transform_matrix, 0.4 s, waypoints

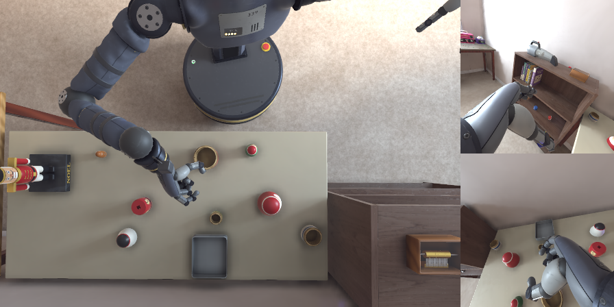R 517 -195 247, 13 74 -66, 86 -41 -30, 33, tips 17 13 113, 16 78 110, 6 43 75, -10 40 66, -22 38 60. L 287 469 335, 62 -49 -61, -68 -73 -11, 96, tips 15 12 123, 21 -106 124, 4 -106 125, -13 -107 122, -28 -104 102. Base. Camera 483 -102 1088, -3 0 -100, 20 98 -1
right matrix: 0.491 0.862 0.128 0.517 0.528 -0.410 0.744 -0.195 0.693 -0.297 -0.656 0.247; gripper: 0.033; thumb: 0.017 0.013 0.113; index: 0.016 0.078 0.110; middle: 0.006 0.043 0.075; ring: -0.010 0.040 0.066; little: -0.022 0.038 0.060
left matrix: 0.389 -0.678 0.624 0.287 -0.480 -0.727 -0.491 0.469 0.786 -0.109 -0.608 0.335; gripper: 0.096; thumb: 0.015 0.012 0.123; index: 0.021 -0.106 0.124; middle: 0.004 -0.106 0.125; ring: -0.013 -0.107 0.122; little: -0.028 -0.104 0.102
base: 0.000 0.000 0.000

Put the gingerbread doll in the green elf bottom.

right matrix: 0.556 0.781 0.284 0.485 0.470 -0.577 0.668 -0.276 0.686 -0.238 -0.688 0.208; gripper: 0.024; thumb: 0.016 0.019 0.106; index: 0.017 0.073 0.108; ring: -0.010 0.041 0.066; little: -0.021 0.039 0.060
left matrix: 0.389 -0.677 0.624 0.287 -0.480 -0.727 -0.490 0.469 0.786 -0.109 -0.608 0.335
